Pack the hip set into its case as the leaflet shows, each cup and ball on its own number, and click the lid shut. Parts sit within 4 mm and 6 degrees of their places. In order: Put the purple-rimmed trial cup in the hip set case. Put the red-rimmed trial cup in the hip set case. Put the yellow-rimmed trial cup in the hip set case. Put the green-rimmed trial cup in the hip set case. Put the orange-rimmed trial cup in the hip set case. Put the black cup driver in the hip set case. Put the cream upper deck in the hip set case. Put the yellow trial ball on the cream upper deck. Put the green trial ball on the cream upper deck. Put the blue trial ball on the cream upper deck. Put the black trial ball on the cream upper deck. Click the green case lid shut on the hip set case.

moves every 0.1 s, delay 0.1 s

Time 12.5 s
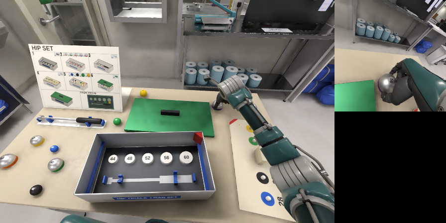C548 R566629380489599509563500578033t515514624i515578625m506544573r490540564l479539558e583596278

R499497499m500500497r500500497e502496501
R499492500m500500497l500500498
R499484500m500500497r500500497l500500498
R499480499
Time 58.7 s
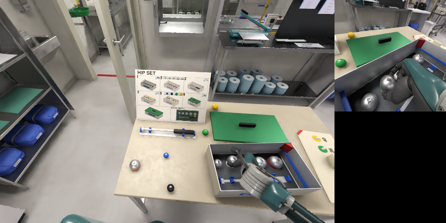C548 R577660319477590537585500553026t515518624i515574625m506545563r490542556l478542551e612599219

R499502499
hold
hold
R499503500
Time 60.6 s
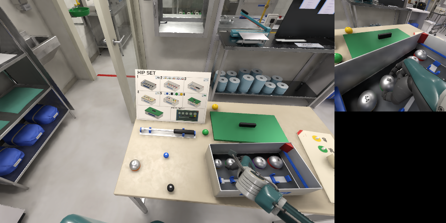C548 R578667319478590537585499552029t515516624i515576625m506545563r490542556l478542551e610602220

Rt500498500i500502500
Rt500496500i500503500
Rt500497500
Rm500499505r500500503l501498502
Rt500500501m500498507r500499504l501497503
R499492500t500501500m500499509r500500505l501498506
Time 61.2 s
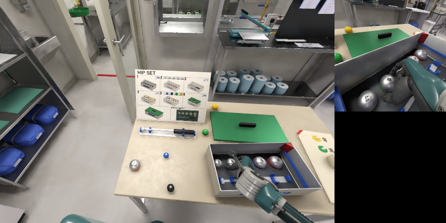C548 R578668319478590537585499552035t515513624i515580625m506544563r490542557l478541551e610602220

R499479500t500501500m500500506r500499504l500499503
R499466500m500501504r500500504l500500502
R498456500m500501502r500500502l500500502e512480500
R492453500500499500500m500500502r500500502
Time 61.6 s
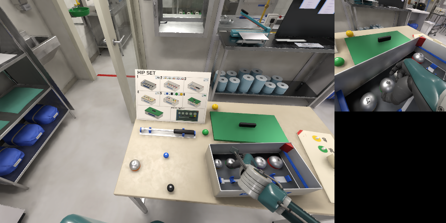C548 R577660319478590537585499552033t515513624i515580625m506543573r490541562l479539556e611600219

R480457500500498500500r500500502
R465468500500496500500l500500502
R452479500500493500500r500499501
R445489499500491500500r500499501e488516524
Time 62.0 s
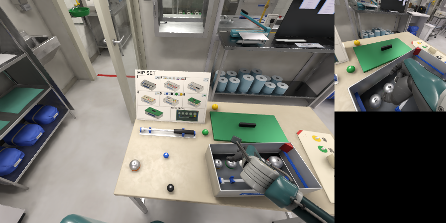C548 R570643319477590537584499555033t515514624i515580625m506543574r490541565l478539558e613597223

R443493499500490500500e485517526
R443495499500489500500e482519526
R443497499500489500500e479520527
R443498499500489500500e477520528
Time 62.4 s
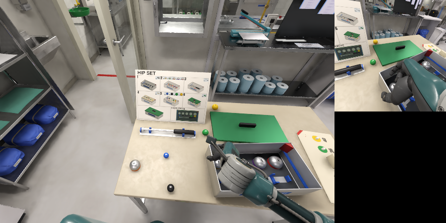C548 R547639318472590533575499566033t515514624i515580625m506543574r490540566l478539559e606605234

R443498500500489501500e474518528
R444499500500489501500e472517527
R444501499500489500500e470516527
R443502499500489500500e467514527
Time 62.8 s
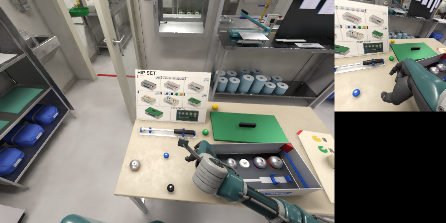C548 R523638318466590528564500577033t515514624i515580625m506543574r490540566l478539559e595613247

R443502499500490500500e466512526
R443503499500490500500e465510524
R444504499500489500500e464509522
R444505499500489500500e464508520
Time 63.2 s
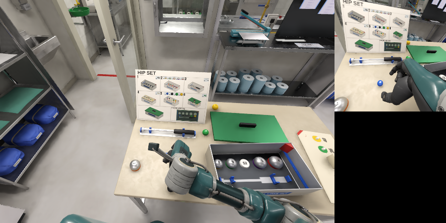C548 R499640317463590522551500586033t515514624i515580625m506543574r490540566l478539559e580618258

R444507499500489501500e464506518
R445509499500490501500e463505516
R447512499500492500500e463505512
R455517499500494500500e467505507
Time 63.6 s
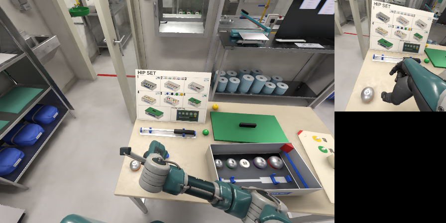C548 R476643317459590516537500593033t515514624i515580625m506543574r490540566l478539559e564621266

R468524499e478506500
R483528499e489506495
R494526499
R499520499
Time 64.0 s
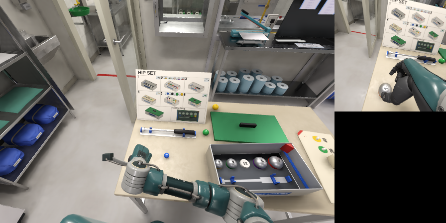C548 R462652317459590514532500595033t515514624i515580625m506543574r490540566l478539559e554624267

R500510499500499500500
hold
hold
hold
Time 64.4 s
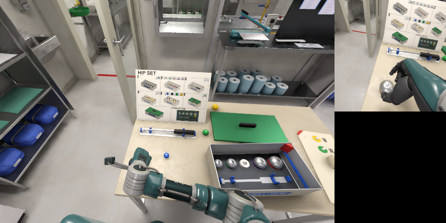C548 R462657317459590513531500595033t515514624i515580625m506543574r490540566l478539559e554625265

hold
R500507500t500494500i500506500
R501514500501501500500
R501518500
R500518499
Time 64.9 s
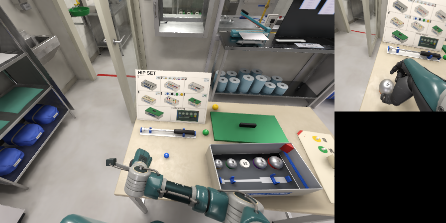C548 R462662317459590514532500595041t515508624i515586625m506543574r490540566l478539559e554626263

R500517499e501502498
R499515499e501501499
R499509500
R499503499
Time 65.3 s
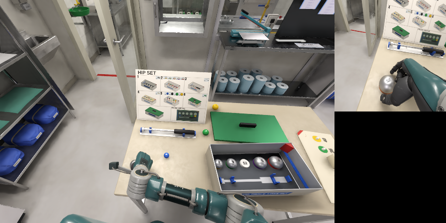C548 R462668317459590514532500595042t515508624i515586625m506543574r490540566l478539559e554627262

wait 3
Rt500504500i500497500
Rt500506500i500495500
hold
Rt500504500i500495500
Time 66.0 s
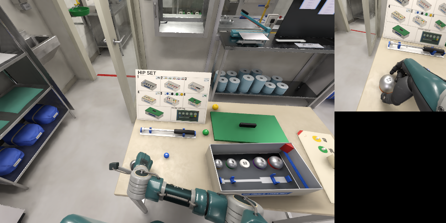C548 R462668317459590514532500595036t515512624i515582625m506543574r490540566l478539559e554627262

Rt500503500i500495500
Rt500503500i500495500
Rt500503500i500495500
Ri501496500
Rt501511498i502488498m500500497r500500498l501500498
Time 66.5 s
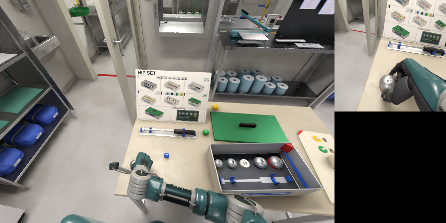C548 R462668317459590514532500595031t515515624i515578625m506543574r490540566l478539559e554627262

Rt501520496i502481496r500500497
Rt502522496i502479496m500500497l501501497
R499498499t502523496i502478495m500500497r500500497
R500495499m500500497r500500497l501500498
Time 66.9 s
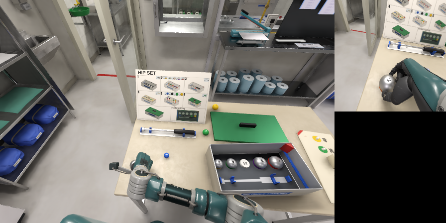C548 R462668317459590514532500595028t515516624i515576625m506543572r490540563l479539557e554627262

R500486500m500500497l500500498
R503475500500501500500m500500497r500500497l500500498
R511465500500502500500e509493507
R521459500500504500500m500500497r500501497l500501498e516491507
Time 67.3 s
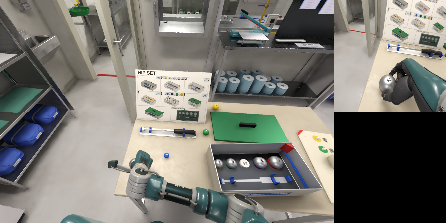C548 R463663317459590514532500595028t515516624i515576625m506543568r490540560l479540555e555626263

R533460499500506500500e523491504
R540464499500507500500m500500497r500501498l500501498e527492499
R546470499500508500500e531492495
R549474500500509500500m500501498r499501498l500501498e533491492
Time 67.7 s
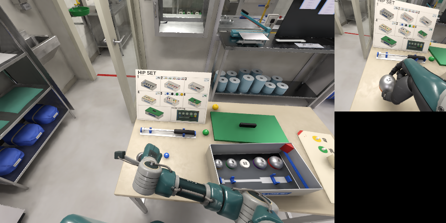C548 R476646317460590518540500592028t515516624i515576625m506543565r490541558l479541553e563623264

R551479500500509499500e535491489
R552482500500508499500e536489486
R553484500500508500500e538488483
R553486500500509500500e538486480
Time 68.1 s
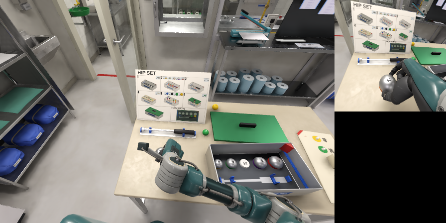C548 R497637317462590523551500586029t515516624i515576625m506544563r490542556l478542551e578619260

R553488500500509500500e536485478
R553490500500509499500e536483475
R554492500500509499500e535481472
R554493500500508500500e534479469
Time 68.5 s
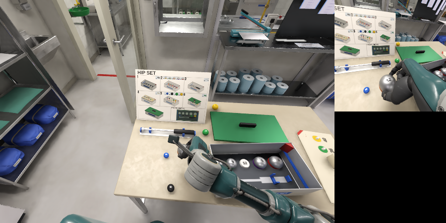C548 R521631318465590527561500579029t515516624i515576625m506544563r490542556l478542551e594612250

R554495499500508500500e532478467
R554496499500509499500e529476467
R554497500500509499500
R555499501500509500500
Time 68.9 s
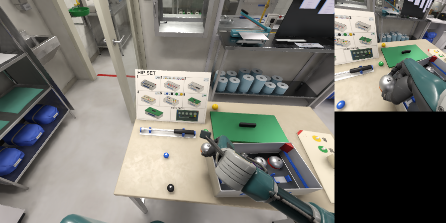C548 R544629318469590531571500571029t515516624i515576625m506544563r490542556l478542551e607603237

R555501500500509500500
R555502500500509500500
R554505500500508499500e515474472
R553509500500508499500
